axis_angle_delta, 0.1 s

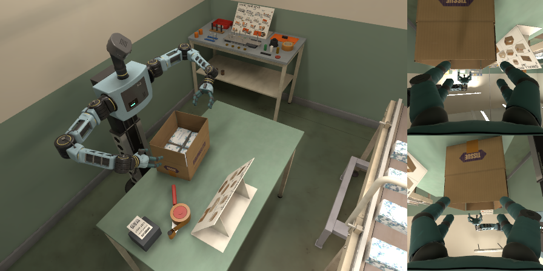R 447 -263 296, -3 79 -62, -100 -2 2, 85, tips 19 -51 131, 19 50 131, -19 51 131, -19 -50 131. L 443 217 302, 17 -82 -55, 98 19 2, 84, tips 19 51 131, 19 -50 131, -19 -50 131, -19 51 131. Base. Camera 1196 -818 1338, -41 56 -72, 84 54 -6

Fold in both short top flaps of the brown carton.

right position: 1.0 1.0 -1.5; rotation: 0.93 0.02 0.37 12.1; gripper: 8.5; thumb: 0.0 0.1 0.0; index: 0.0 0.0 0.1; middle: 0.0 0.0 0.0; ring: 0.0 0.0 0.0
left position: -4.6 0.9 -3.4; rotation: -0.98 -0.11 -0.15 11.6; gripper: 8.5; thumb: 0.0 0.0 0.0; index: 0.0 0.0 0.0; middle: 0.0 0.0 0.0; ring: 0.0 0.0 0.0
base: 0.0 0.0 0.0
